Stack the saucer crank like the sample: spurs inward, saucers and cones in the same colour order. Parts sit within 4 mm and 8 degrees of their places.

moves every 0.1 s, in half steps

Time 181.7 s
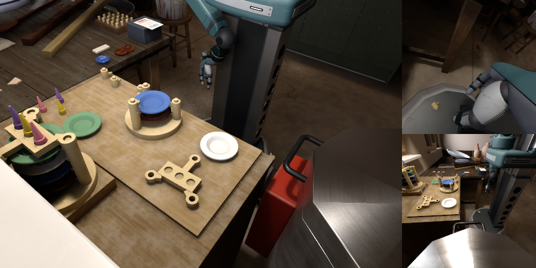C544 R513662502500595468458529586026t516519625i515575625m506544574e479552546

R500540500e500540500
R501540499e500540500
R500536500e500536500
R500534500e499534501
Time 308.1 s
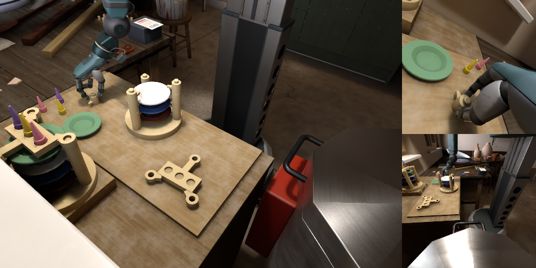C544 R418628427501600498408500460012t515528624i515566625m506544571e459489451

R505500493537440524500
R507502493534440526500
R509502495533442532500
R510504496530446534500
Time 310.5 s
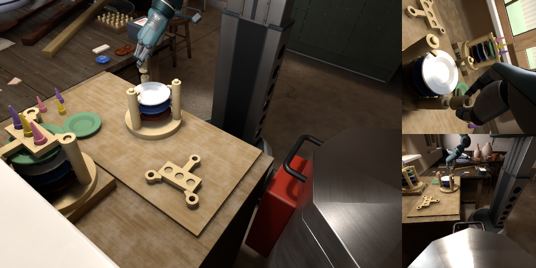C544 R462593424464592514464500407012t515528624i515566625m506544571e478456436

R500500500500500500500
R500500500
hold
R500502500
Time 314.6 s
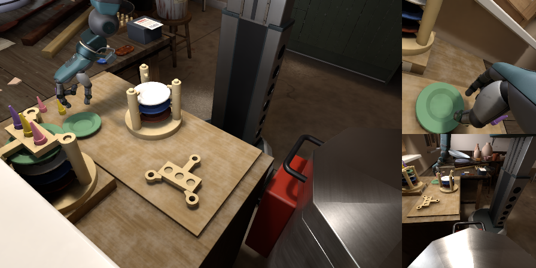C544 R415617404500599489409496458022t515521625i515573626m506543575e465483442

Rt499457493i502544490m497546540
Rt500454486i503547483m498578531
Rt499466484i504531486m499577511
Rt500479486i504518489m500550494
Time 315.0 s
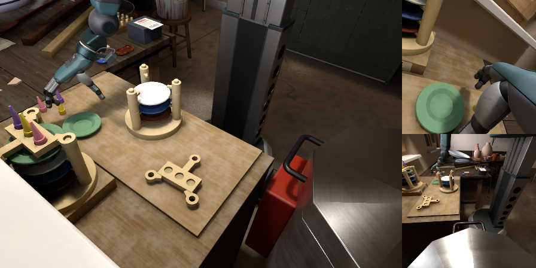C544 R415617404500599489410496458096t514473615i518623612m504611616e465483442

Rt501491492
Rt502496495
R499502499t501502502i501494505m500495505
R501516489500498500500t500512510i500488510m500488510
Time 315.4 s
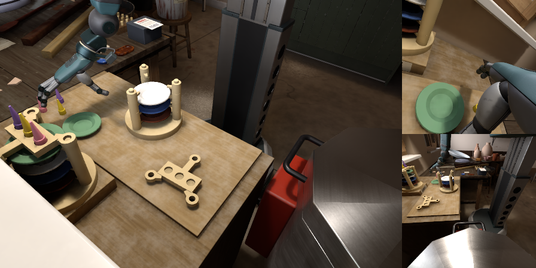C544 R415617404500599489410495458096t515464607i521629608m504629609e465484442

R504532480500496500500t500512509i500488510m500488510
R506554473500494500500t500511507i500489508m500489508
R506564471500494500500t500507503
R504556480t500504502
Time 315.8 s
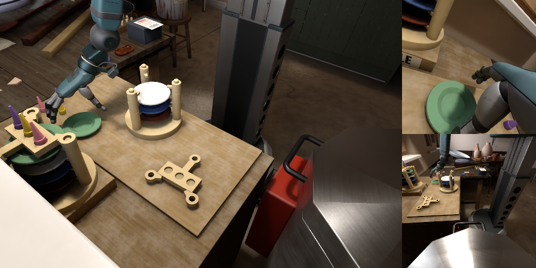C544 R416627399501599489411496454096t515477617i521615619m504616620e466494439

R502540493m500499500
R501520499t500495497i500497501m500498500
Rt500494497i500499500m500499500
Rt500501501i500501500
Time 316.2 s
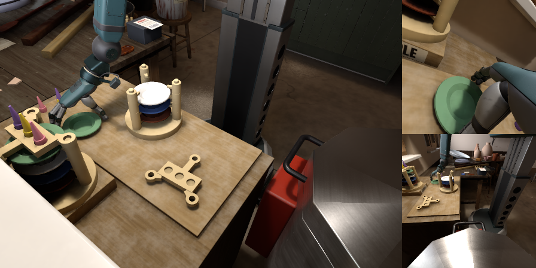C544 R417633398501599489411496454096t515478617i521612620m504614621e467500439

R500500500t500504501i500499500
Rt500501501i500497502m500496503
Rt500504502i500495503
Ri500497502m500496503
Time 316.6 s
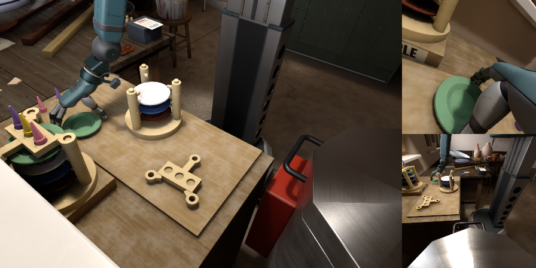C544 R417633398501599489411496454096t515478618i521610621m504611623e467500439

Ri500495502m500495502
Rt500504503i500495503m500495502
Rt500504503m500495501
Rt500505503i500501500m500496501
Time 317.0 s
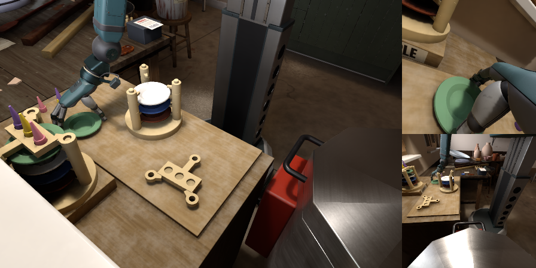C544 R416632398501599489411496454096t515482621i521606624m504606625e467500439

Rt500501500i500502499m500495500
Rt500504501i500499500m500499500
Rt500510503i500496501m500499500
Rt500515505i500494502m500498500
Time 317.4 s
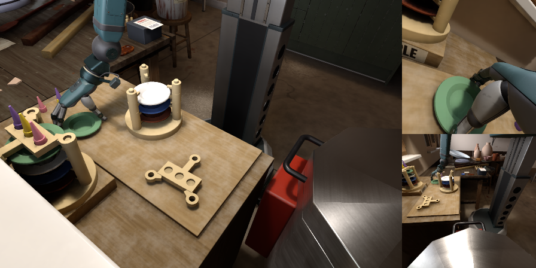C544 R417632398501599489411496454096t515482620i521607623m504604625e467500439

Rt500515505m500497501
Rm500496501
Ri500494502m500495501
Rt501511503
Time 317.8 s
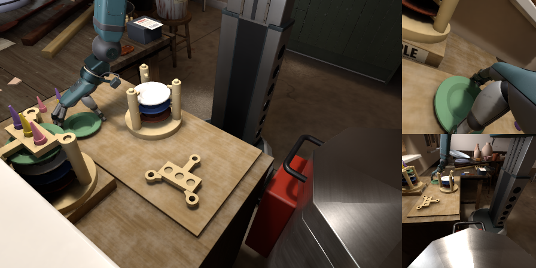C544 R417632398501599489411496454096t515485622i521607623m504605625e467500439

Ri499493502
R499498499
R500482500
R500458500
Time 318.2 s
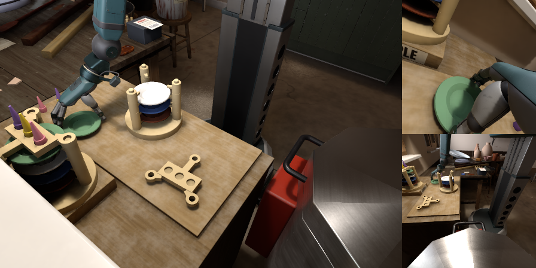C544 R417631398501599489411496454096t515485622i521607623m504605625e467498439

R503424500
R510398502
R520386504499500499500
R529386506
